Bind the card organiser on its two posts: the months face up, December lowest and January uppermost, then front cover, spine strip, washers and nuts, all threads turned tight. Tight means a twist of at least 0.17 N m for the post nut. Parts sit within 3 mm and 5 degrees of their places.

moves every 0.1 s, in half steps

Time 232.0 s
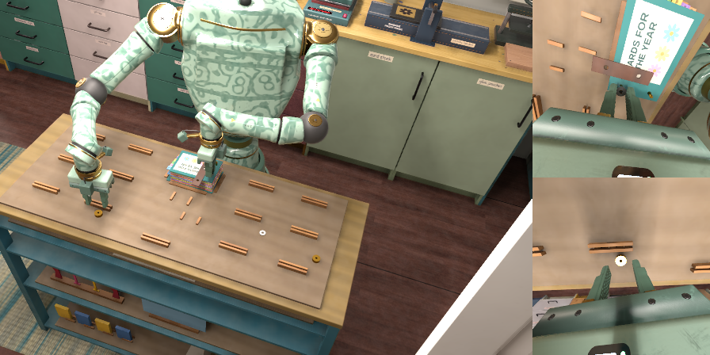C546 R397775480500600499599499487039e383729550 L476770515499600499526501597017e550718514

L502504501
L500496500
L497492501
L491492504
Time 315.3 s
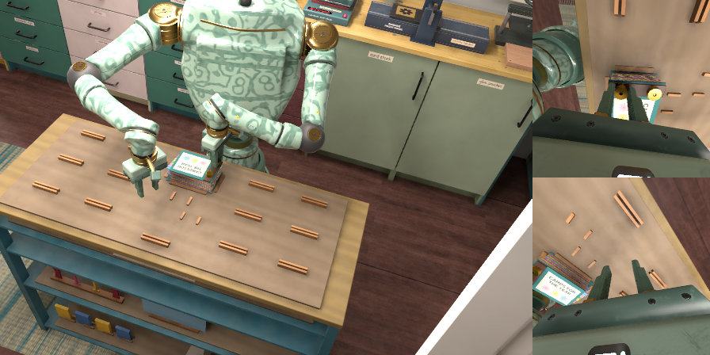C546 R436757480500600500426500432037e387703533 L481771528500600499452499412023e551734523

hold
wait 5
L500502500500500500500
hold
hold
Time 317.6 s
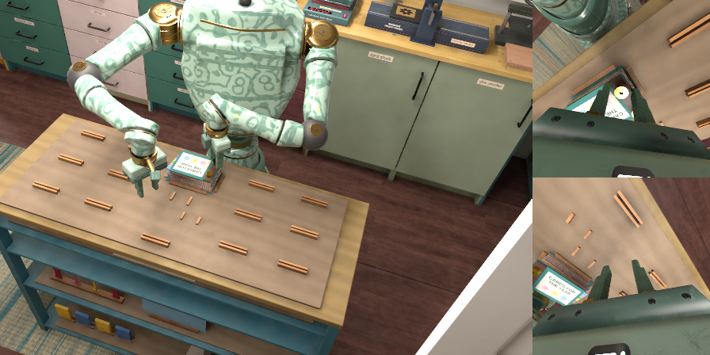C546 R436757480500600500426500432037e387703533 L480771528500600500553500415037e552727518

L500500500500392500500
L500500500501392498500e499472487
L500502500501392498500
L501502503498392499500
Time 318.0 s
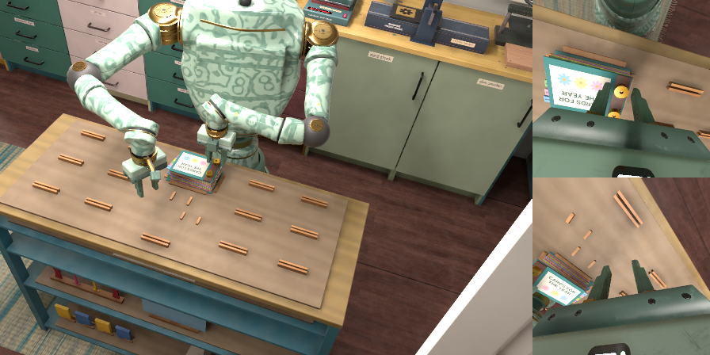C546 R436757480500600500426500432037e387703533 L480771528500600501598500481037e552722516

L500500500498390499500e500474488
L500502500500392500500
L501502503500392500500
L499500502500392500500
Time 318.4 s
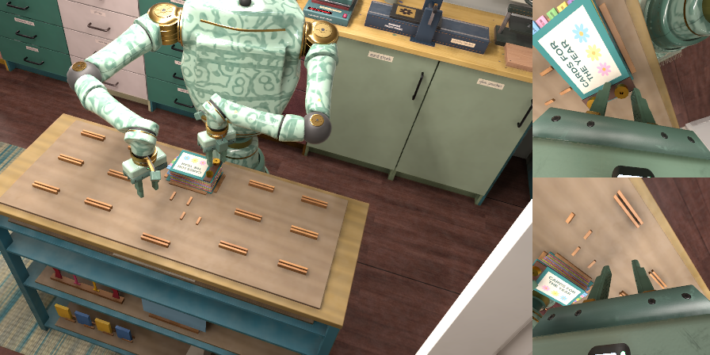C546 R436757480500600500426500432037e387703533 L480771528500600500580500560037e552716513

L500502500500392500500e498476492
L500502500500392500500
L502502501501392498500
L499500502501392498500e497474493
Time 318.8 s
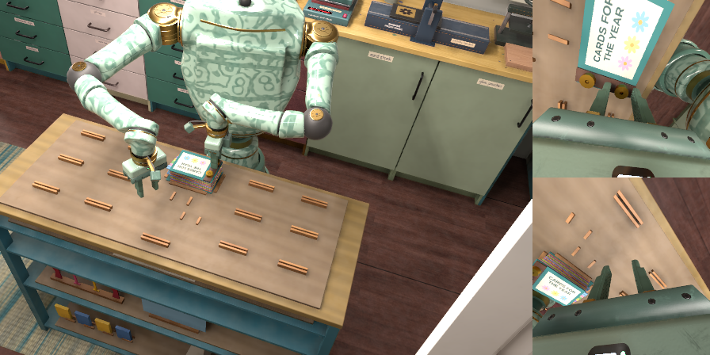C546 R436757480500600500426500432037e387703533 L480771528500600500510500599037e551710511

L499500502500392500500
L500502500500392500500
L500502500500392500500
L500500500500392500500e496476495
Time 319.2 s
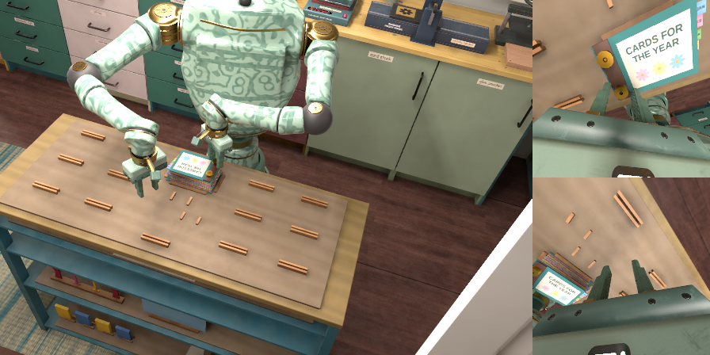C546 R436757480500600500426500432037e387703533 L480771528500600500433500575037e550705510

L499502502500392500500
L501502503500392500500
L502500501500408500500
L500502500500428500500
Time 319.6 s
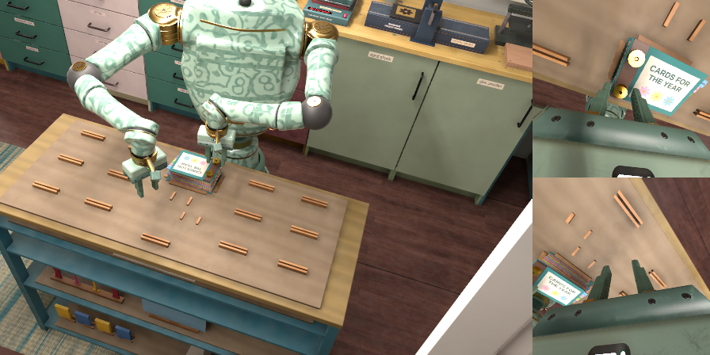C546 R436757480500600500426500432037e387703533 L480771528500600500400500507037e549700510

L500502500500456500500e498492499
L500502500500482500500
hold
hold
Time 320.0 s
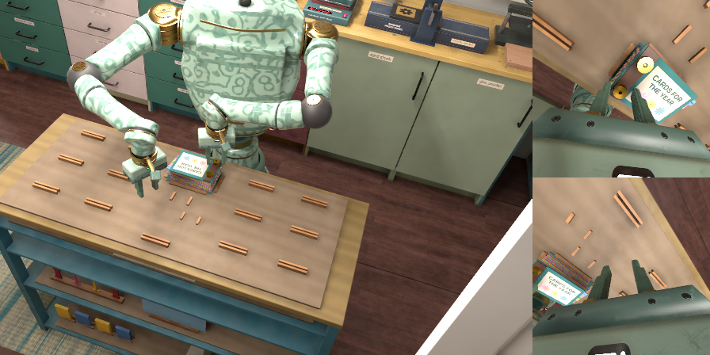C546 R436757480500600500426500432037e387703533 L480771528500600500401500486037e549699509

L501502503500500500480
L502502501
L503502499
hold
